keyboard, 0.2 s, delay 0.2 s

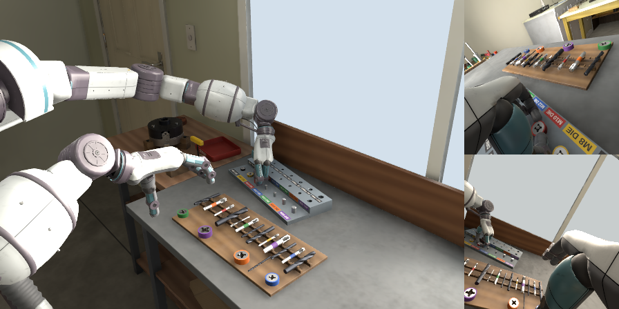R -145 508 857, 27 92 29, 83 -37 42, 119, tips 21 -14 152, 30 130 154, 6 130 154. L 53 774 1351, -12 99 -7, -9 6 99, 11, tips 24 -36 133, 26 -78 135, 9 -56 79. Base. Camera 790, -2 44 90, 100 5 0

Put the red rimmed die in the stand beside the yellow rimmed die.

L> thumb 0 4 1 index 0 -4 1
